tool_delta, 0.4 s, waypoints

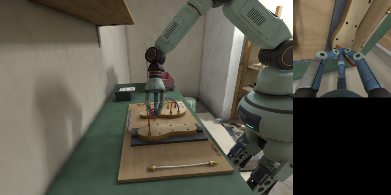R 22 286 561, -6 89 -45, -12 -45 -88, 0, tips 0 -8 146, 5 1 148, -9 2 148. Base. Camera 393, -2 36 93, 100 5 0

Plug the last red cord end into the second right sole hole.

R509497503491503504516t500515491i476487482m525488482 B500500500
